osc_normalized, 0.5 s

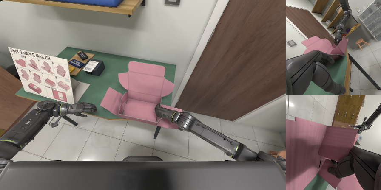R 437 -105 823, 85 2 -53, -9 99 -10, 0, tips 13 34 104, 18 46 105, 3 42 105, -11 40 102, -23 40 92. L 394 315 830, 10 -46 -88, -19 86 -47, 66, tips 12 0 104, 18 -79 105, 3 -79 105, -11 -79 102, -23 -80 90. Base. Head 0 56. Camera 122 1 1438, 56 0 -83, 0 -100 0

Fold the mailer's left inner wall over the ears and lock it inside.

[0.002, 0.001, -0.001, 0.000, 0.000, 0.000, 1.00, 0.000, 0.000, 0.000, 0.000, 0.000, 0.000, 0.000, 0.000, 0.000, 0.000, 0.000, 0.000, 0.000, 0.000, 0.000, 0.219, -0.080, 0.003, 0.000, 0.000, 0.000, -0.64, 0.000, 0.000, 0.000, 0.000, 0.000, 0.000, 0.000, 0.000, 0.000, 0.000, 0.000, 0.000, 0.000, 0.000, 0.000, 0.000, 0.000, 0.000, 0.000, 0.000]
